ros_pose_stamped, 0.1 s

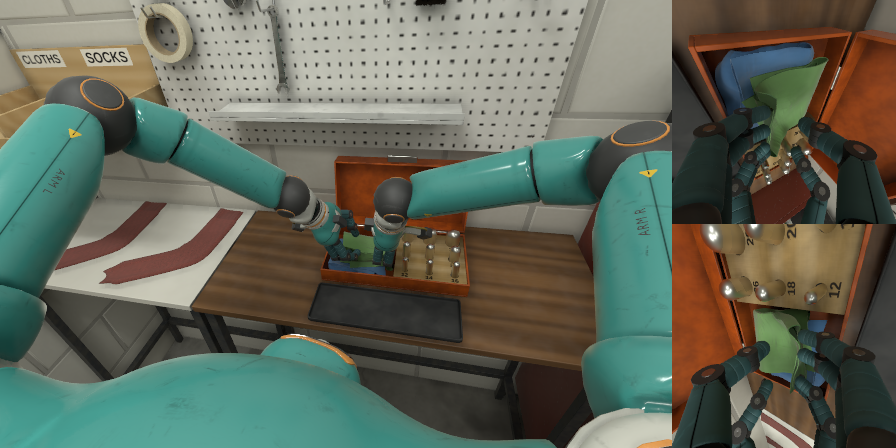R 576 -67 80, 50 10 -86, -87 5 -49, 30, tips 0 -24 145, 12 23 146, -12 22 147. L 583 2 81, 44 -39 -81, 86 -6 50, 30, tips 0 24 145, 12 -22 146, -12 -22 146. Base. Camera -12 -92 596, 78 17 -61, 16 -98 -7
right_pose: {position: {x: 0.5757, y: -0.0673, z: 0.0801}, orientation: {x: -0.676, y: 0.689, z: -0.142, w: 0.220}}
right_gripper: {position: 0.0296}
right_thumb: {thumb_x: 0.0000, thumb_y: -0.0240, thumb_z: 0.1452}
right_index: {index_x: 0.0115, index_y: 0.0228, index_z: 0.1464}
right_middle: {middle_x: -0.0115, middle_y: 0.0224, middle_z: 0.1467}
left_pose: {position: {x: 0.5828, y: 0.0019, z: 0.0807}, orientation: {x: 0.726, y: 0.613, z: 0.044, w: 0.308}}
left_gripper: {position: 0.0296}
left_thumb: {thumb_x: 0.0000, thumb_y: 0.0242, thumb_z: 0.1452}
left_index: {index_x: 0.0115, index_y: -0.0225, index_z: 0.1465}
left_middle: {middle_x: -0.0115, middle_y: -0.0224, middle_z: 0.1462}
base: {forward: 0.0000, left: 0.0000, turn_left: 0.000}

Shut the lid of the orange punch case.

right_pose: {position: {x: 0.5648, y: -0.0680, z: 0.1011}, orientation: {x: -0.676, y: 0.689, z: -0.142, w: 0.219}}
right_gripper: {position: 0.0302}
right_thumb: {thumb_x: 0.0000, thumb_y: -0.0244, thumb_z: 0.1450}
right_index: {index_x: 0.0115, index_y: 0.0230, index_z: 0.1462}
right_middle: {middle_x: -0.0115, middle_y: 0.0233, middle_z: 0.1467}
left_pose: {position: {x: 0.5717, y: 0.0012, z: 0.1021}, orientation: {x: 0.726, y: 0.613, z: 0.043, w: 0.308}}
left_gripper: {position: 0.0308}
left_thumb: {thumb_x: 0.0000, thumb_y: 0.0245, thumb_z: 0.1451}
left_index: {index_x: 0.0115, index_y: -0.0232, index_z: 0.1464}
left_middle: {middle_x: -0.0115, middle_y: -0.0232, middle_z: 0.1464}
